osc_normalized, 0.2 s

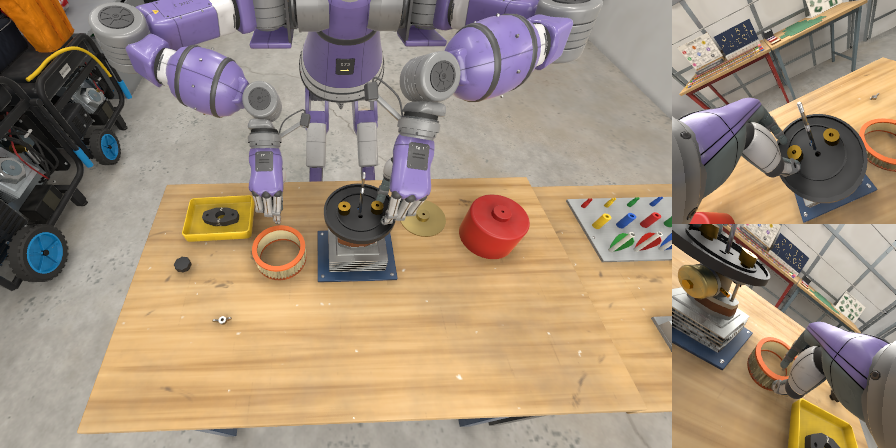R 508 -164 80, 17 0 -99, 99 0 17, 12, tips 15 28 125, 15 66 125, 7 44 74, -10 41 66. L 582 45 176, 0 -21 -98, -100 -1 0, 19, tips 19 -20 125, 15 -66 125, 6 -43 74, -10 -40 66. Base. Camera 940 -56 631, -59 2 -81, 3 100 1

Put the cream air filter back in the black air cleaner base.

[0.000, 0.000, 0.000, 0.000, 0.000, 0.000, 0.74, 0.000, 0.000, 0.000, 0.000, 0.000, 0.000, 0.000, 0.000, 0.000, 0.000, 0.000, 0.000, -0.155, 0.005, 0.001, 0.000, 0.000, 0.000, 0.79, -0.018, -0.018, -0.005, 0.000, 0.000, 0.000, 0.000, 0.000, 0.000, 0.000, 0.000, 0.000, 0.001, 0.002, 0.001]
